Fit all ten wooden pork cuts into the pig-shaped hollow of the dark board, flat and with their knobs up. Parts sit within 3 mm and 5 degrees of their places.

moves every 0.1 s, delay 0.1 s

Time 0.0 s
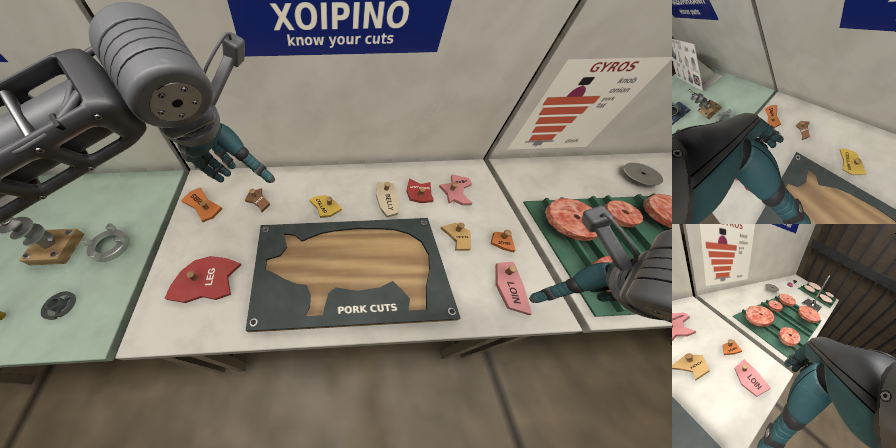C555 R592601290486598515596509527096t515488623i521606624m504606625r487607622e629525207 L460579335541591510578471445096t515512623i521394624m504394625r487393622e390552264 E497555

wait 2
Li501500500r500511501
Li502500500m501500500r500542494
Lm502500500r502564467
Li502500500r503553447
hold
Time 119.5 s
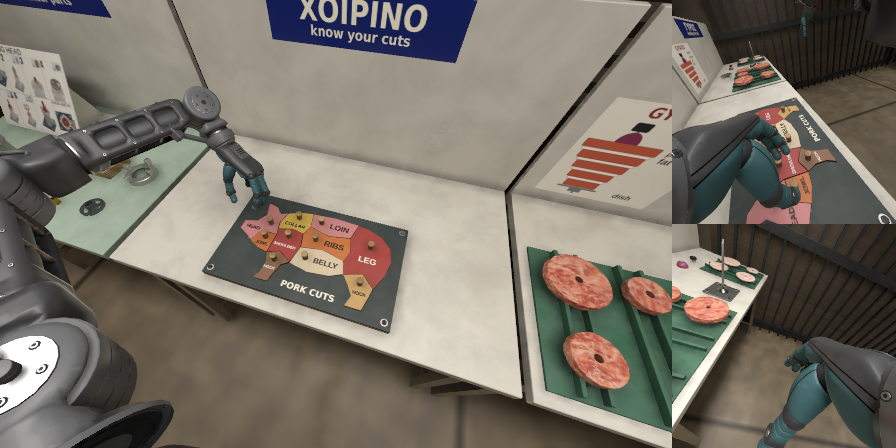C554 R604597205501598520586510450096t515488623i521606624m504606625r487607622e571521122 L439615355489592464403498525046t515484624i524423625m507423625r490460566e372566307 E543555

L477486504499491500500
L488492502499495500500
hold
L500500500
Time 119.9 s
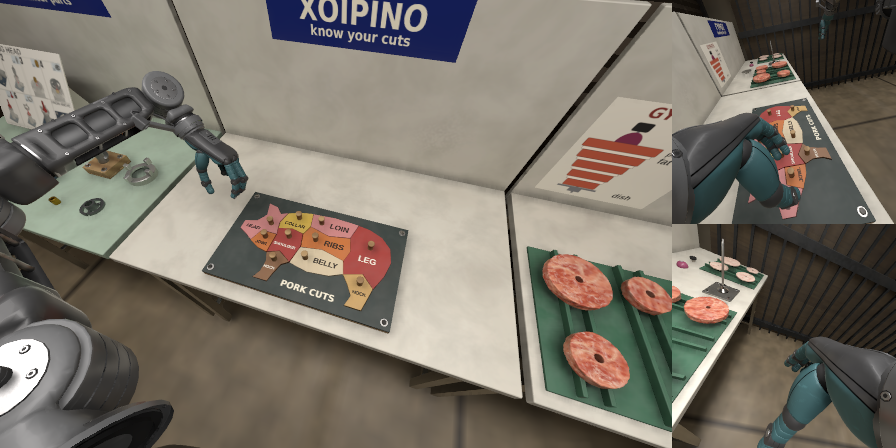C554 R604597205501598520586509450096t515488623i521606624m504606625r487607622e571521122 L431610356494592462401499514046t515484624i524423625m507423625r490460566e369566303 E543555

hold
hold
hold
hold
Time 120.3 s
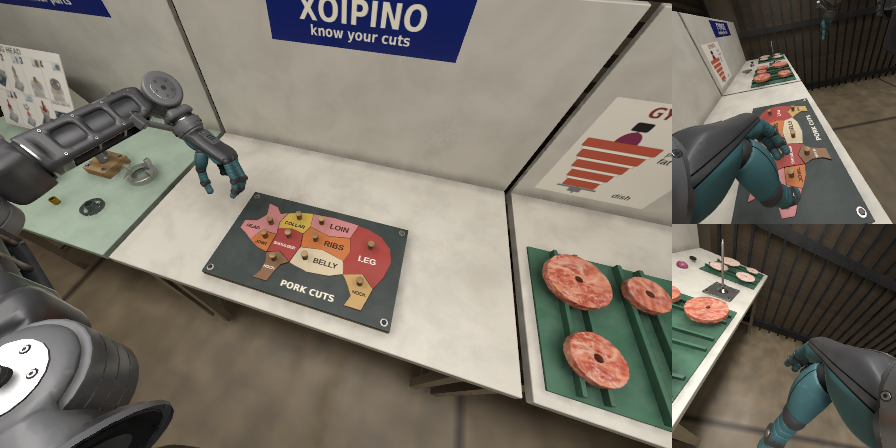C554 R604597205501598520586509450096t515488623i521606624m504606625r487607622e571521122 L431610356494592461401499514046t515484624i524423625m507423625r490460566e369566303 E543555

hold
hold
hold
hold
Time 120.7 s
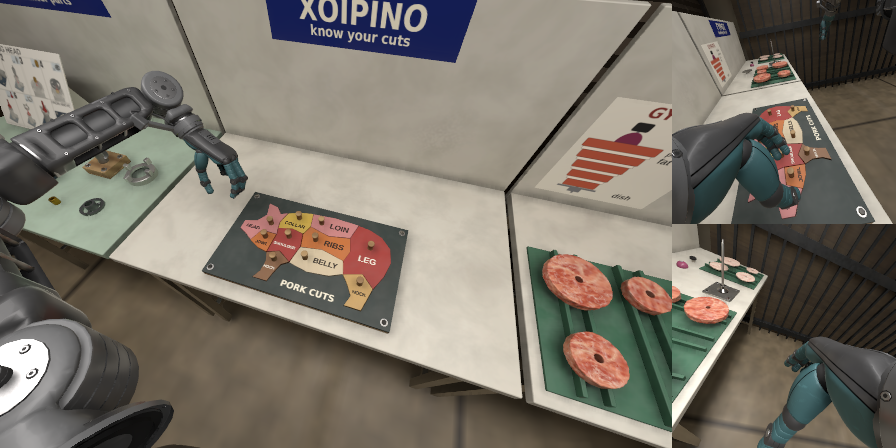C554 R604597205501598520586509450096t515488623i521606624m504606625r487607622e571521122 L431610356494592461401499514046t515484624i524423625m507423625r490460566e369566303 E543555

done
